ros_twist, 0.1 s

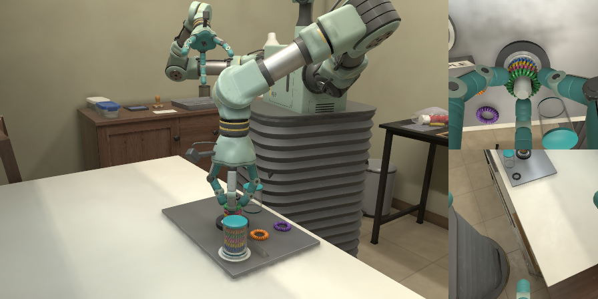R 359 -23 326, 15 75 -65, 81 -46 -35, 142, tips 0 -82 147, 71 41 147, -71 41 147. L 448 441 62, 0 0 -100, 57 -82 0, 33, tips 0 25 146, 22 -12 146, -20 -11 146. Camera 715 1102 388, -33 -90 -28, -94 35 1

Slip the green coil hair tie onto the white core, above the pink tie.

right_twist: {linear: {x: 0.000, y: 0.000, z: 0.000}, angular: {x: 0.00, y: 0.00, z: 0.00}}
right_gripper: {position: 0.142}
right_thumb: {thumb_x: 0.000, thumb_y: 0.000, thumb_z: 0.000}
right_index: {index_x: 0.000, index_y: 0.000, index_z: 0.000}
right_middle: {middle_x: 0.000, middle_y: 0.000, middle_z: 0.000}
left_twist: {linear: {x: 0.000, y: 0.000, z: 0.000}, angular: {x: 0.00, y: 0.00, z: 0.00}}
left_gripper: {position: 0.032}
left_thumb: {thumb_x: 0.000, thumb_y: 0.031, thumb_z: 0.010}
left_index: {index_x: 0.030, index_y: -0.020, index_z: 0.010}
left_middle: {middle_x: -0.030, middle_y: -0.010, middle_z: 0.010}
